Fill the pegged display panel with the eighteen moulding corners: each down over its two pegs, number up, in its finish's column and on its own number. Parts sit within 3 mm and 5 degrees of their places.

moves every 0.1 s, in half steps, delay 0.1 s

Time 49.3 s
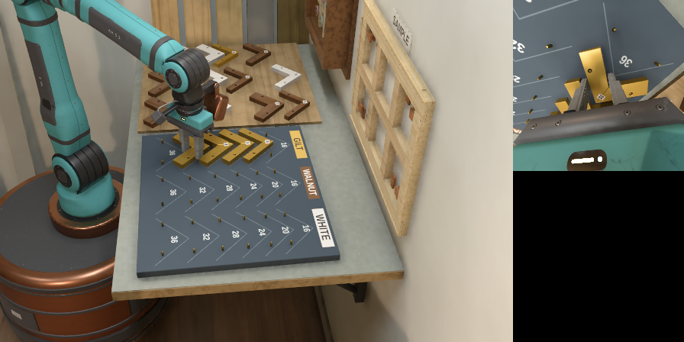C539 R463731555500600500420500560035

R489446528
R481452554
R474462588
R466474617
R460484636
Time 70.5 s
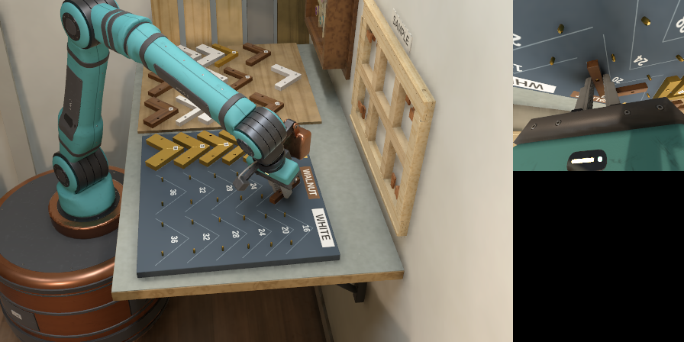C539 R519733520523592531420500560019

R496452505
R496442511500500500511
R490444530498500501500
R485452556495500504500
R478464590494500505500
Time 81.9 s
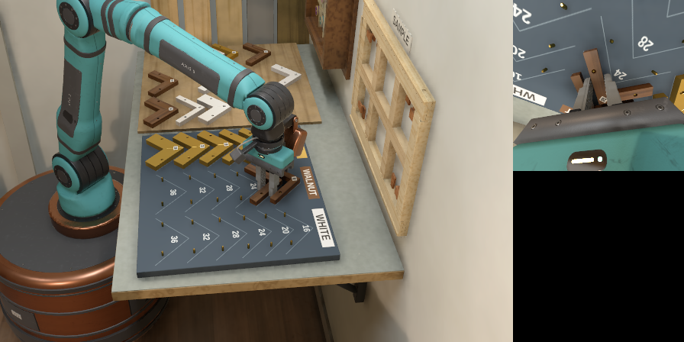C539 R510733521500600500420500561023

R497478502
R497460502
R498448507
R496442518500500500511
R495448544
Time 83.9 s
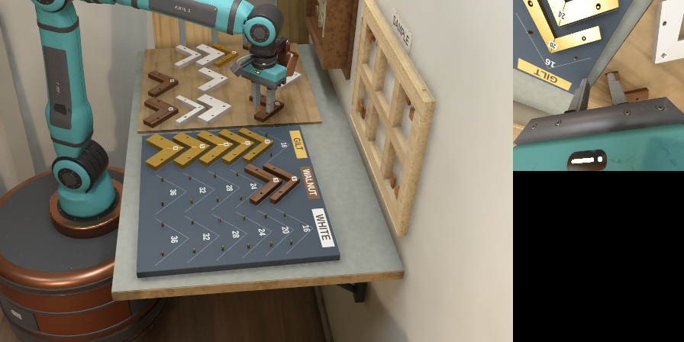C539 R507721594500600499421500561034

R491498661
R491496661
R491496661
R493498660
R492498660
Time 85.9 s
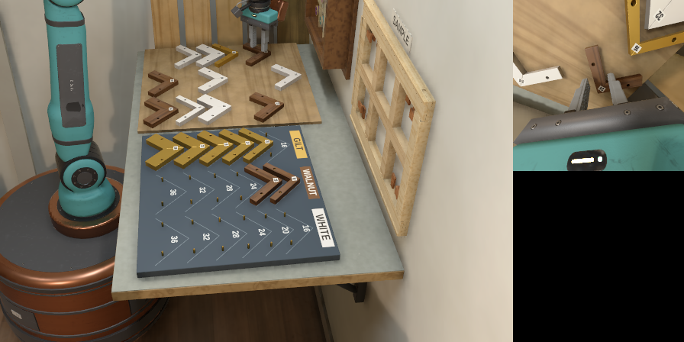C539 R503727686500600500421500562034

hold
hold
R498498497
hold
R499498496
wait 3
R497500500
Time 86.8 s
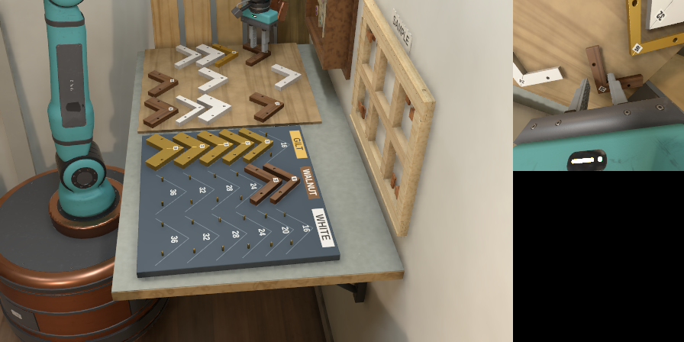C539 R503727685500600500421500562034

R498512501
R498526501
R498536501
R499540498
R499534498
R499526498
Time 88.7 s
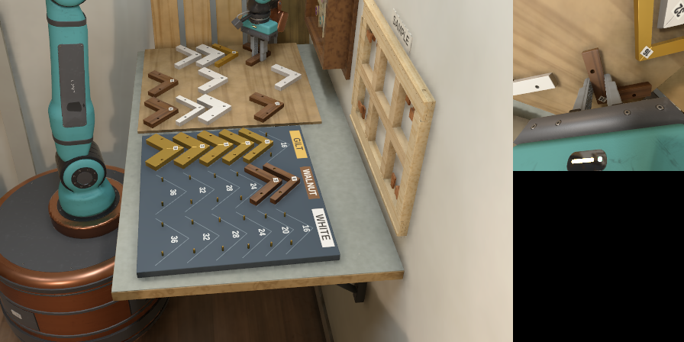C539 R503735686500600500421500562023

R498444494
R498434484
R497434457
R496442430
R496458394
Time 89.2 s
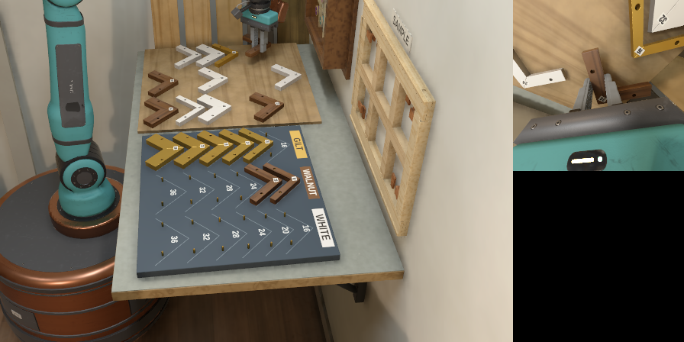C539 R503726683500600500421500562023

R493472368
R492482351
R493490343
R493494340
R494496337
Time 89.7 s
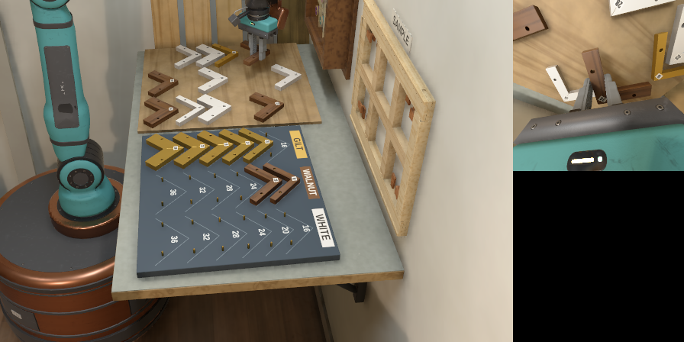C539 R502721658500600500421500562023

R492498338
R492500338
R492498338
R492498338
R493498335
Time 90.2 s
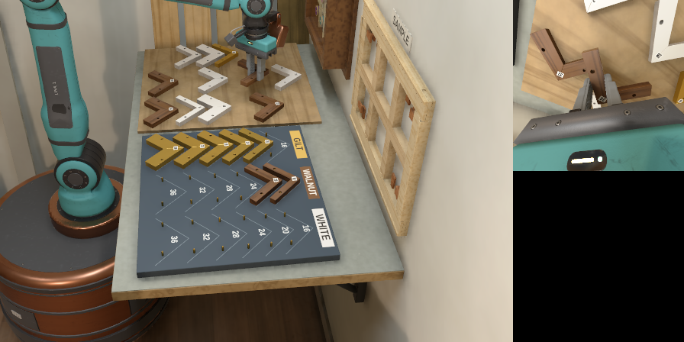C539 R501721628500600501421500562023

R493498335
R494498337498498501500
R492498338
R492498338
R492498337
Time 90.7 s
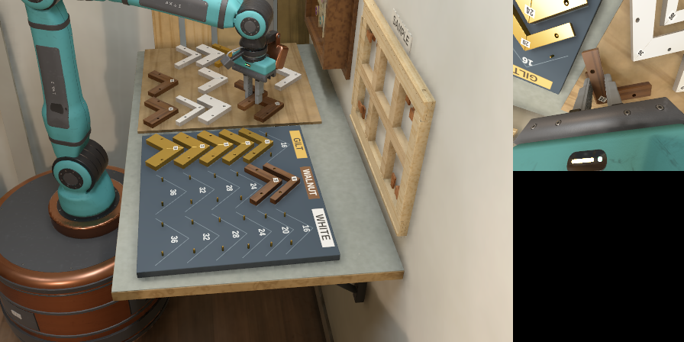C539 R501721597500600501421499561023

R491498338
R494500338
R494498338499498498500
R492498339
R491498338
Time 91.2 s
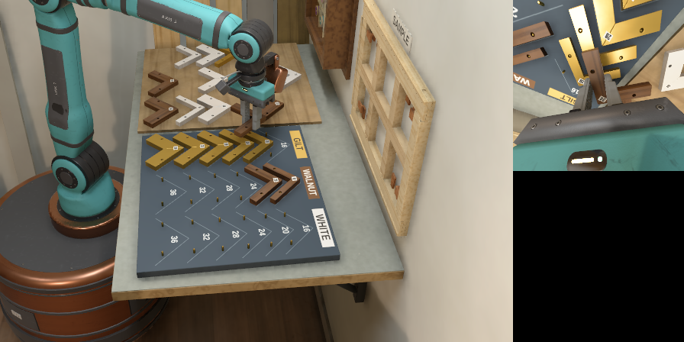C539 R499721567500600501421499561023

R492498338
R492502340
R493506345
R494516356
R493526372
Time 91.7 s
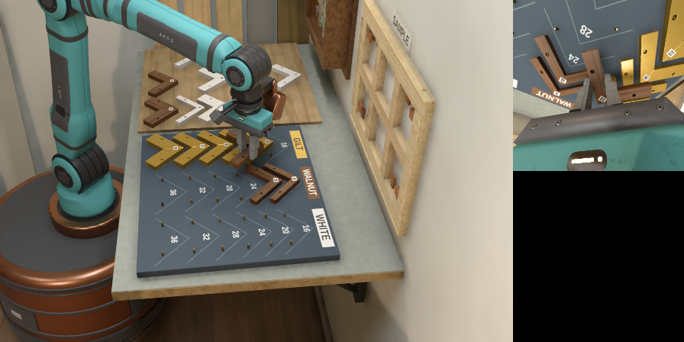C539 R498722537500600501420500560023

R495532398
R495532424
R496524452
R497516472
R498508487
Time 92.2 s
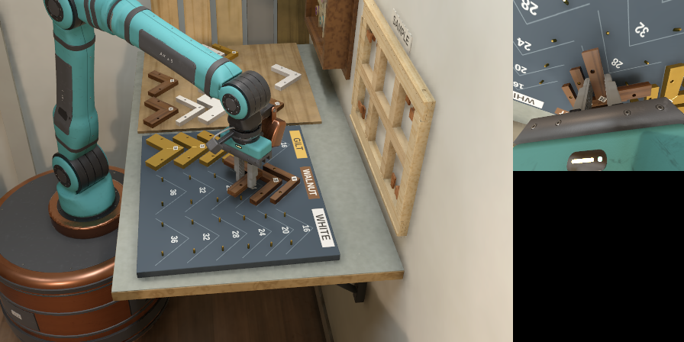C539 R498727520500600501420500560023

hold
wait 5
R498496504
hold
hold
R497498502
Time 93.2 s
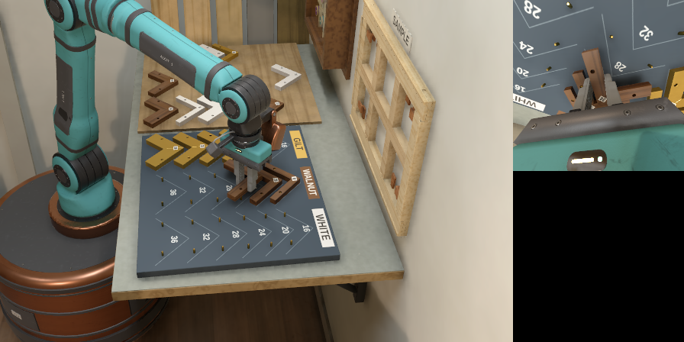C539 R498728519500600500420500560023

R497504502
R497508502
R497512502
R497512502
R498512501
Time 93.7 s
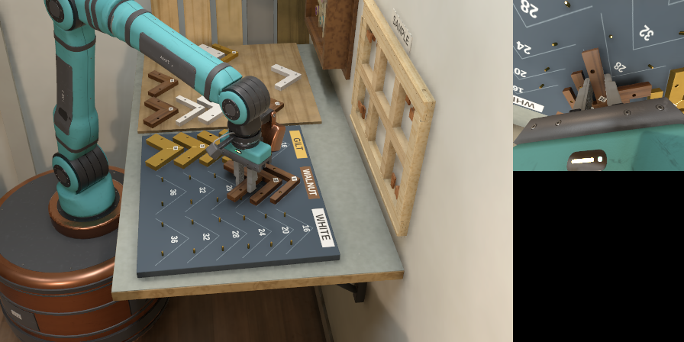C539 R498729520500600500420500560023

R498512501
R498514501
R497514500
hold
hold
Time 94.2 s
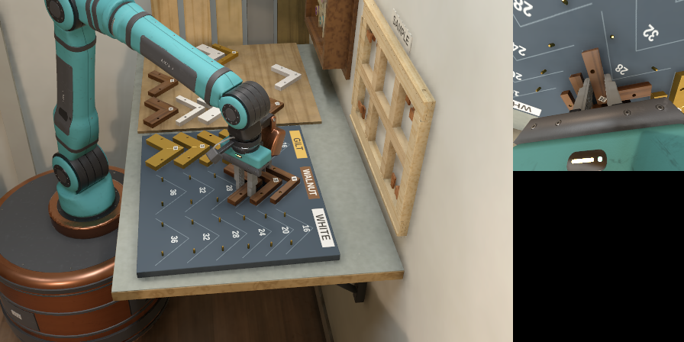C539 R498732519500600500420500560023

R497500502
hold
R497498502500500500500
hold
R498496501
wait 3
R498498501500500500510
R498498501500500500504
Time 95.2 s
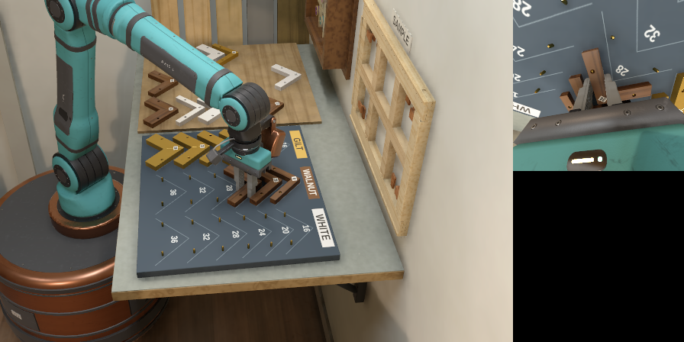C539 R498733519500600500420500560023

hold
hold
R497494502
R497482502
R497466502
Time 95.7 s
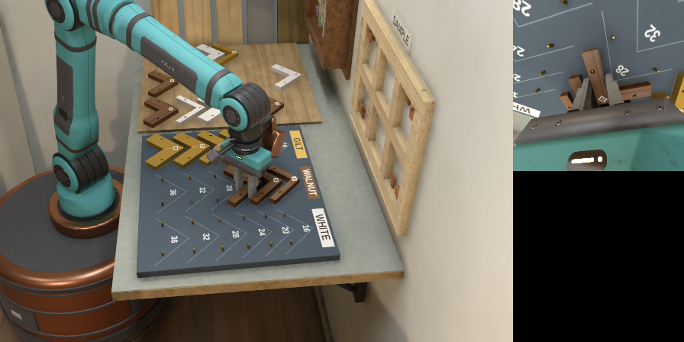C539 R498733519500600500420500560027

R498450507
R495442514500500500493
R493444538
R488452567
R485466599
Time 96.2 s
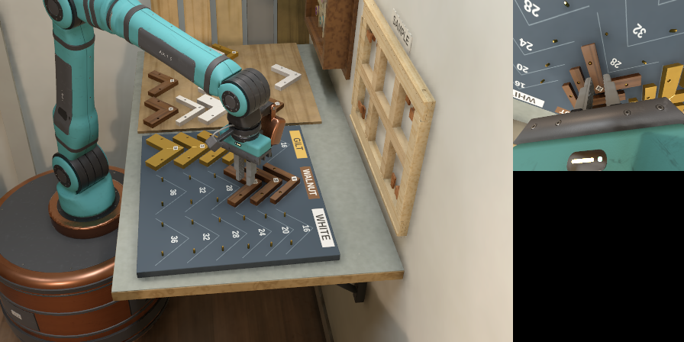C539 R497725522500600500420500560020

R481476627
R479484644
R477492652
R477496655
R478498657
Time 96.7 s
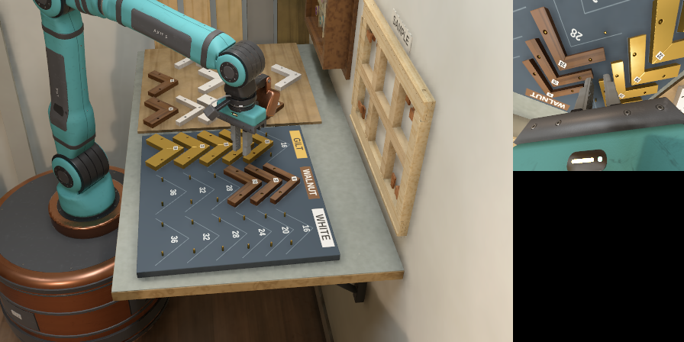C539 R494721546500600500420500560020

R477496658
R477496658
R477498658
R478498657
R478498657
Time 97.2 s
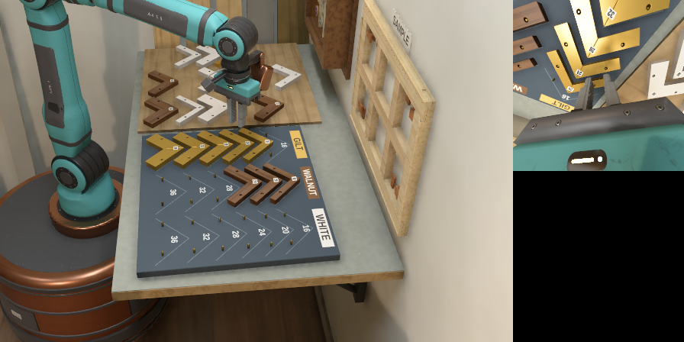C539 R490721575500600499420500560020

R477498658
R477496658
R477498658
R478498657
R478498657
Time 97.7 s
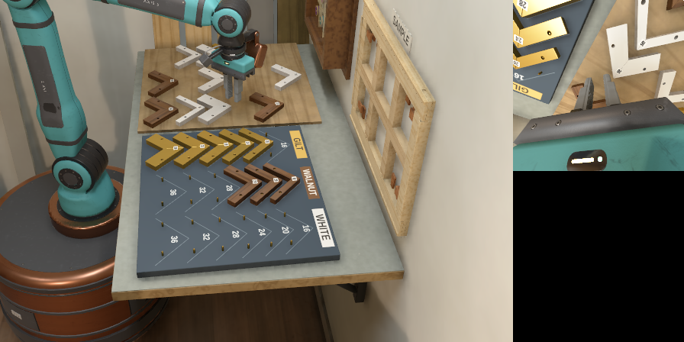C539 R487721605500600499420500560020

R478496657
R477498658
R477498658
R477498658
R478498657
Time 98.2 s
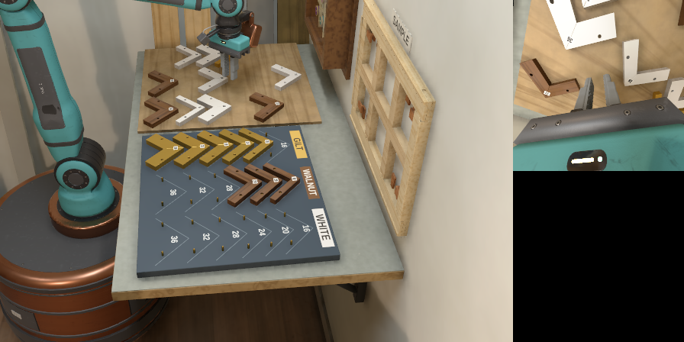C539 R483721634500600499420500560020

R478498657
R480500656
R480502653
R482510642
R483518626
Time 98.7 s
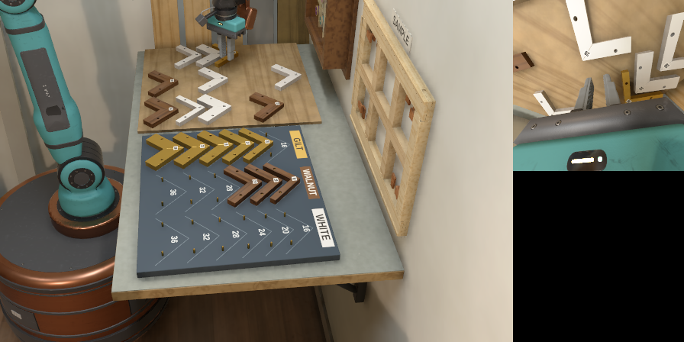C539 R479721663500600499420500560020

R484524602
R489526578
R493522553
R496514531
hold
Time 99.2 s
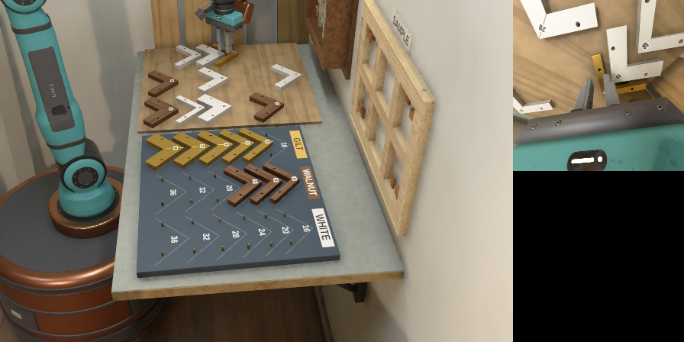C539 R477726680500600500420500560020

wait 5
R499498498
hold
R498498497
hold
hold
R499498498
hold
hold
R496498495508498494500
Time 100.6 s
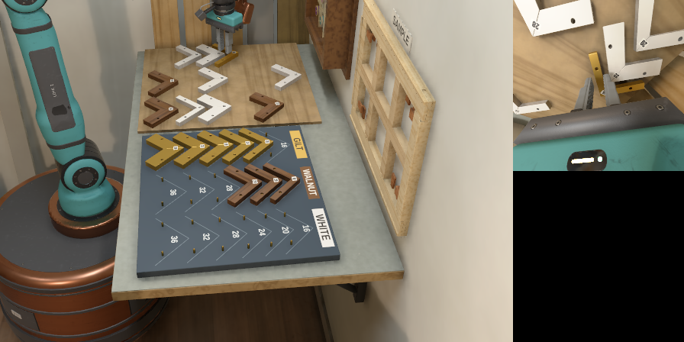C539 R477727681500600500420500560020

R493496490516498488500
R489496486521498484500
R489494486520500483500
hold
hold
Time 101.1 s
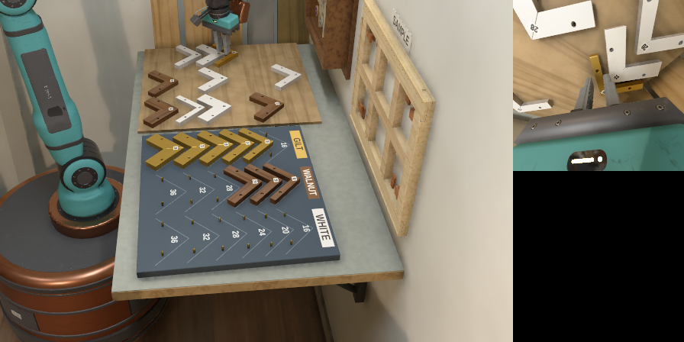C539 R476726679507599510420500560020

R496500498503500498500
hold
R497498500
hold
hold
R499512498
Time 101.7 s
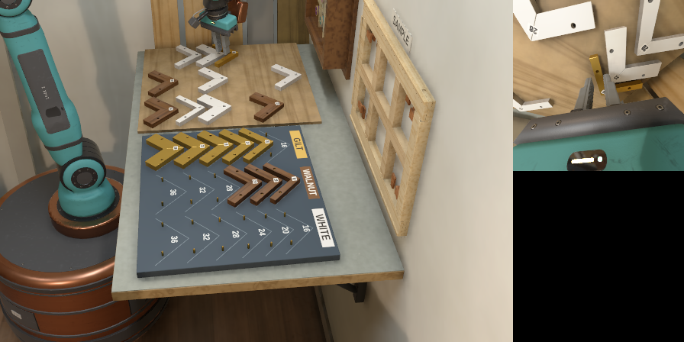C539 R475726679509599512420500560020

R499526498
R499538498
R497540500
R497534500
R497526500
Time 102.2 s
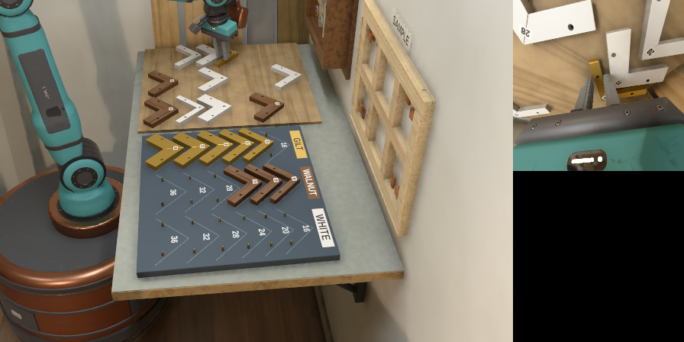C539 R475732679509599512420500560020

hold
R499508498
R499504498
hold
R497500500500500500480
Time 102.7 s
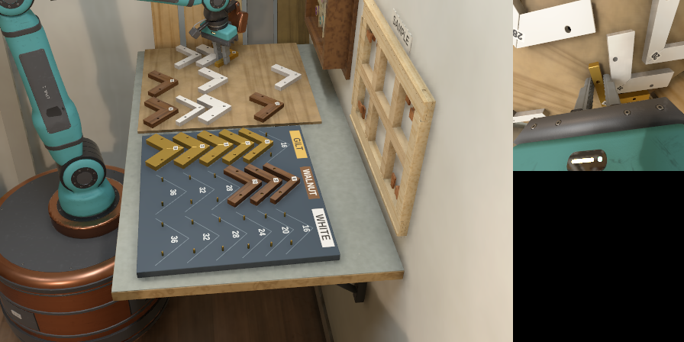C539 R475735679509599512420500560020

hold
hold
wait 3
R499482498
R499466498
R501446494
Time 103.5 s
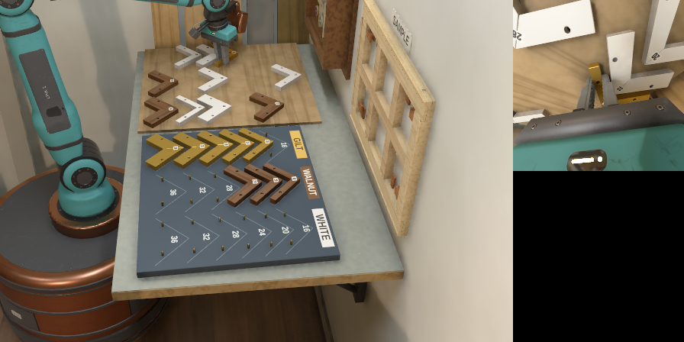C539 R475735679509599512420500560015

R504436485
R510434460
R518442434
R529456401
R535472377
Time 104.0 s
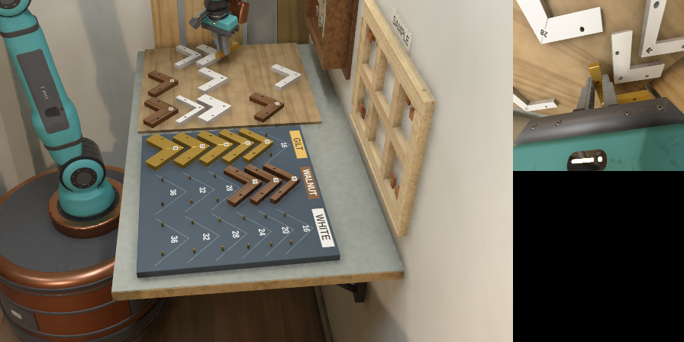C539 R477724675509599512420500560015

R541484360
R543492351
R544496348
R544498345
R544498345
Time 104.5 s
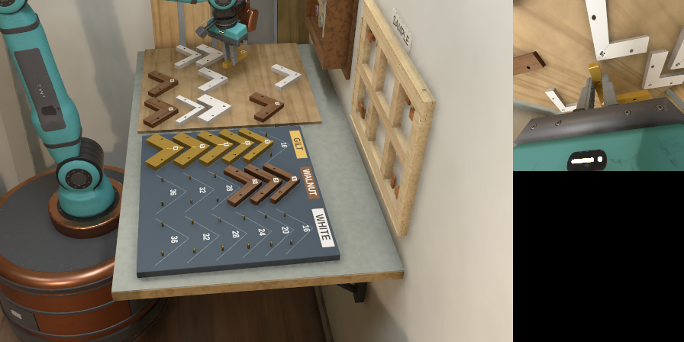C539 R484721650509599513420499560015

R544498345
R545500347
R545500347
R543500346
R544498345
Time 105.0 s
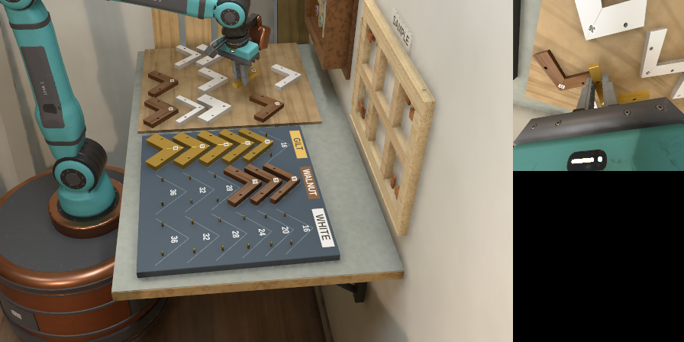C539 R493721622509599513420500560015

R544498345
R545498347
R545500347
R545500347
R545504349
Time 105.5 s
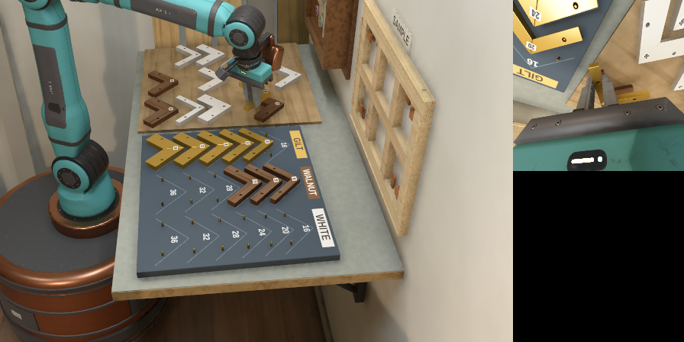C539 R502721593509599512420500560015

R543506353500502500500
R540516366
R534524382
R526530405
R520530430
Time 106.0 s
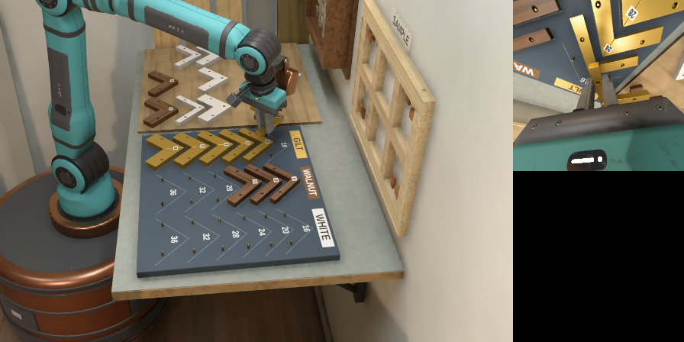C539 R510723566509599513420499560015

R512524453
R508516474
hold
R499500496
hold
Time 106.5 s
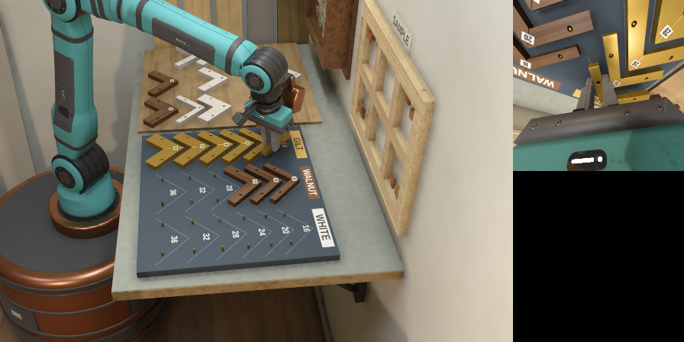C539 R513728556509599512420499560015

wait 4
R497498502
R496496505
hold
hold
hold
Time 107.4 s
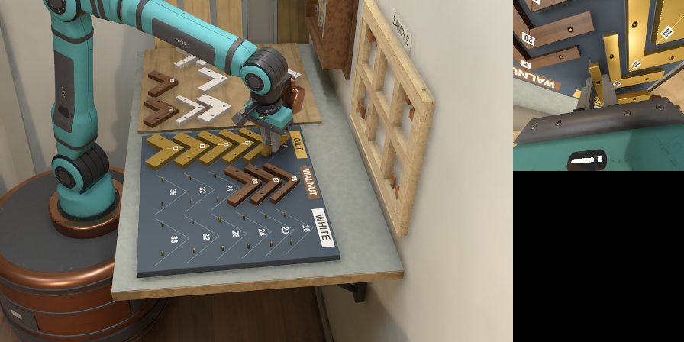C539 R513728556509599512420500560015

hold
R497500500
R497504500
R497510500
R498512501
R498514501
R498514501
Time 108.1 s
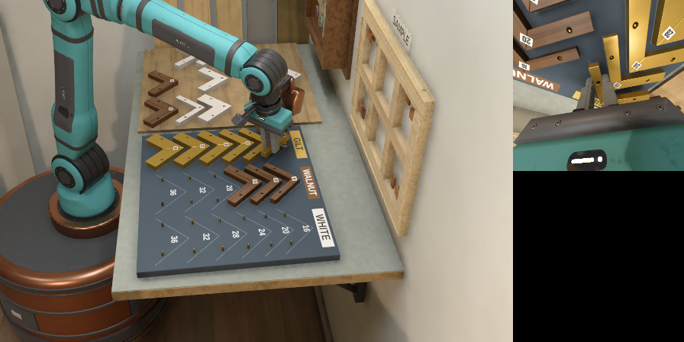C539 R513729556509599512420499560015

R498514501
R498514501
R497512502
R497508502
hold
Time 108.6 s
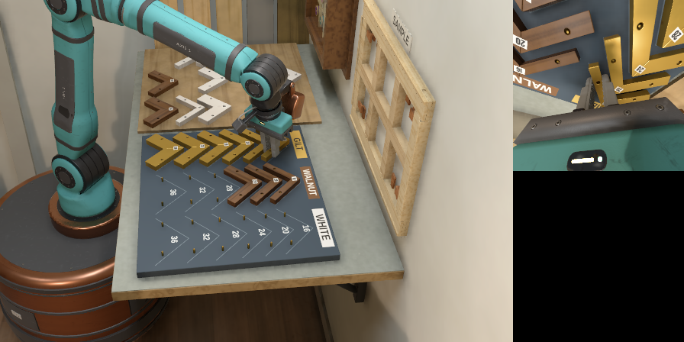C539 R513732556509599512420500560015

R497500500
hold
hold
R498498501
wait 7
R498498501500500500510
R498498501500500500504
R498496501
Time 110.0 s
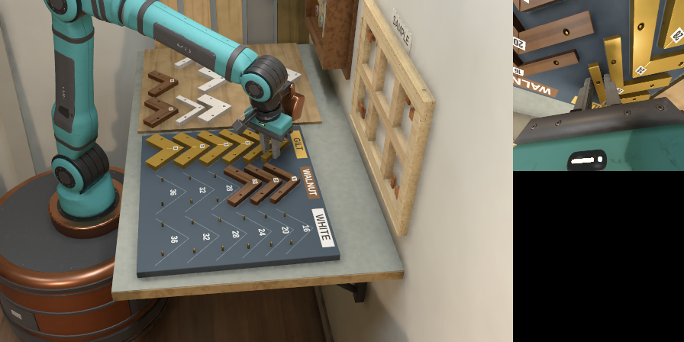C539 R513733556509599512420499561025

R497484502
R496468501499500498500
R494454505
R489446508499500498519
R475446524
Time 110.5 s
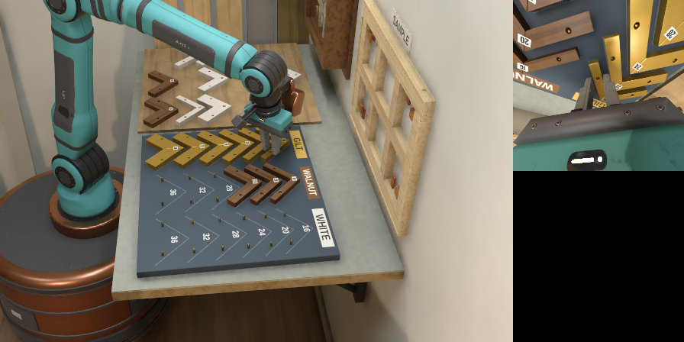C539 R512729557509599512420500561021

R459450541498500501500
R435462567497498502500
R417474589495498504500
R402484602
R395490609495500504500
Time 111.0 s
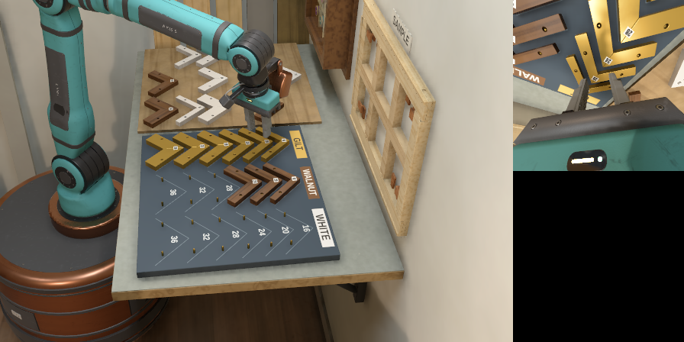C539 R503722566508599510420500560038

R391494612495500504500
R392498613495500504500
R390498613495498504500
R390498613
R389498613498498504500
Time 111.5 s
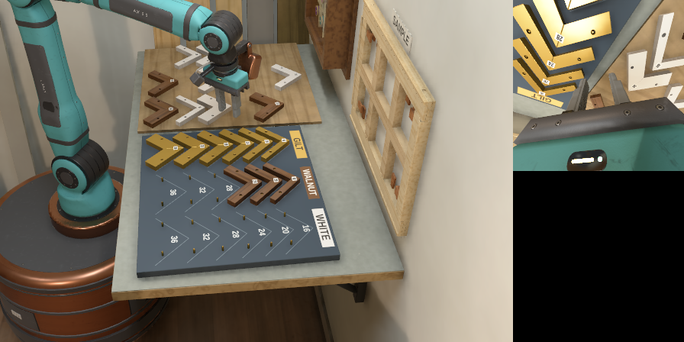C539 R483721587506600507420501560038

R390498614496500505500
R392498612496500505500
R391498612495500504500
R392498612497498502500
R392498612497498502500
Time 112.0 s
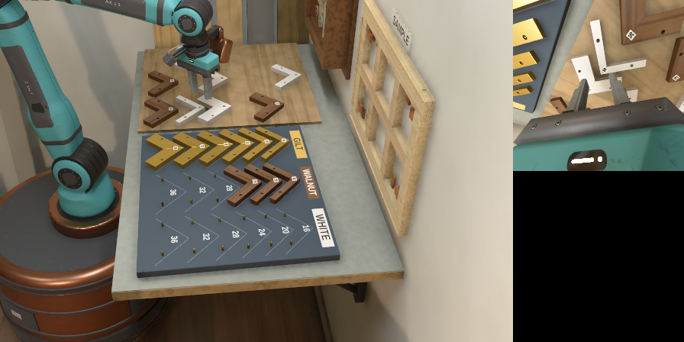C539 R463721609503600504420500559038

R393500611498498504500
R394504609496500505500
R401510602
R410518590498500504500
R425522574
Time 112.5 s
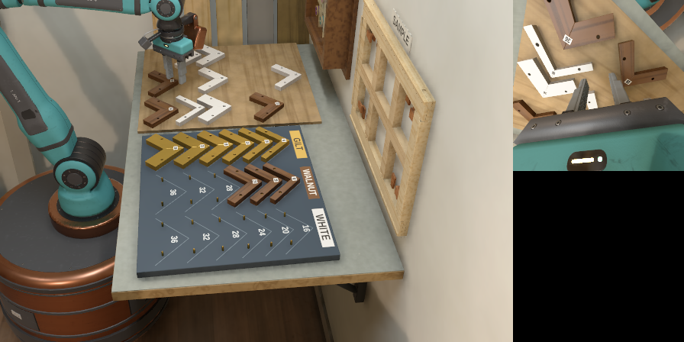C539 R444722629501600501419501559038

R442526557500500503500
R462522540
R476516525
hold
hold
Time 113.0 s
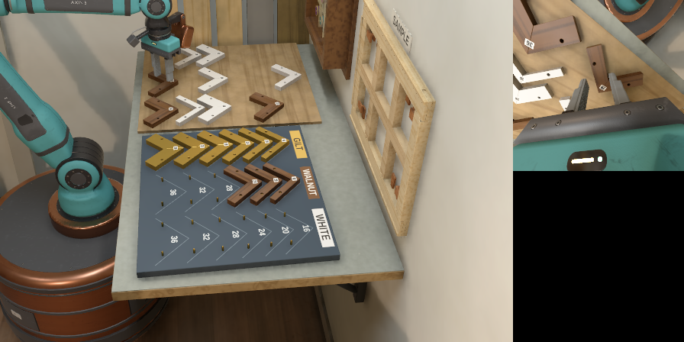C539 R435726638500600500419500559038

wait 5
R502500499
hold
hold
hold
R499512498
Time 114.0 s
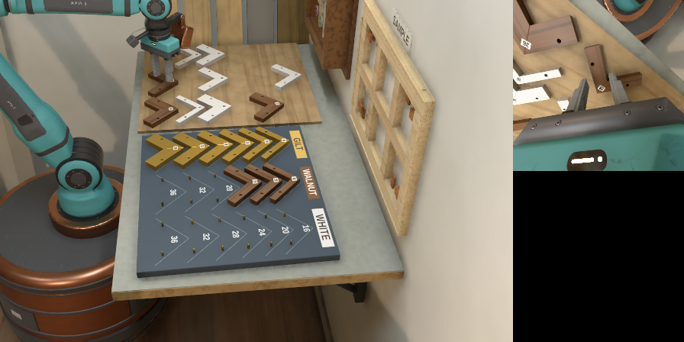C539 R434727639500600500419500559038

R497526500
R497538500
R498540501
R500536500
R500526500
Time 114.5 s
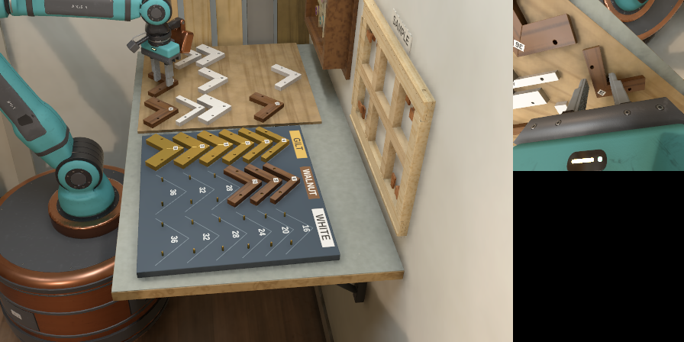C539 R434731639500600500419500559038

R500516500
hold
R497504500
hold
R499500498500502500462
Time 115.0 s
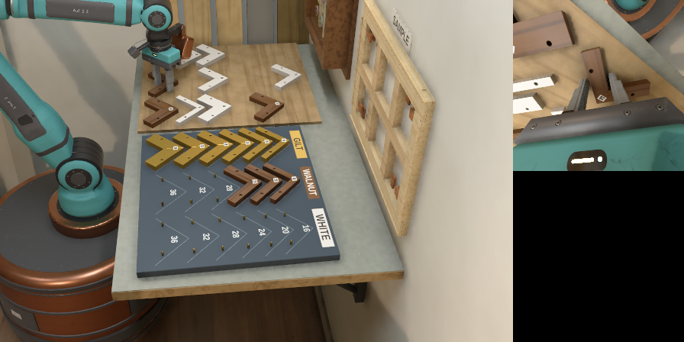C539 R434735639500600500419500559038

R500500500
hold
hold
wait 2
R500484500
R499468498
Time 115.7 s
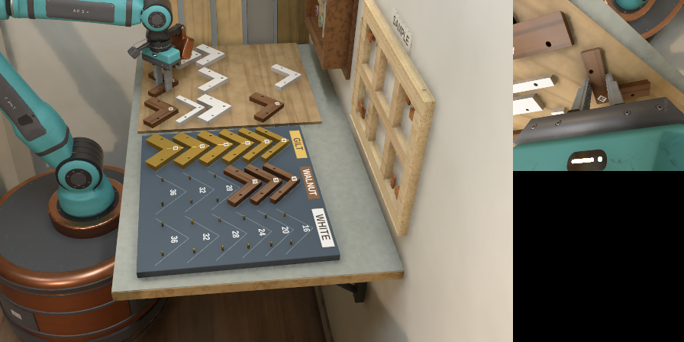C539 R434735639500600500420500560027

R501446494
R504436485
R514434462
R527444435
R540458406
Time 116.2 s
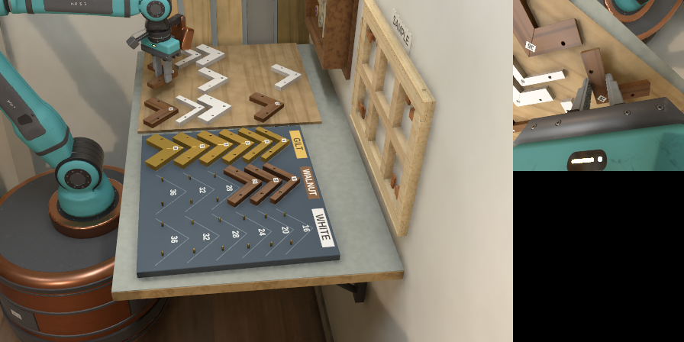C539 R435726636500600501420500560027

R547472383
R554484365
R557492355497500500500
R560496349
R561500347
